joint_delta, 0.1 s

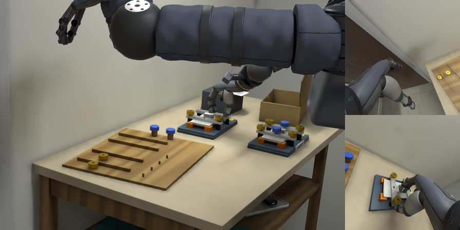R joints 31 91 -73 105 7 -40 108, 435 -571 68, 17 -12 -98, 79 -57 21, 39, tips 15 19 125, 24 73 125, 6 73 126, -10 40 66, -22 39 59. L joints 86 13 -67 86 49 -97 62, 610 -3 358, 0 0 -100, -100 0 0, 96, tips 15 12 123, 21 -106 124, 4 -106 125, -13 -107 122, -28 -104 102. Torso joints 750. Base. Camera 72 1142 578, 28 -92 -29, -95 -30 6

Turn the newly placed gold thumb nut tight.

R508482511495521485473488t501502500i500500500m500500500r500500500l500500500 L500499500498500501499500 B500500500
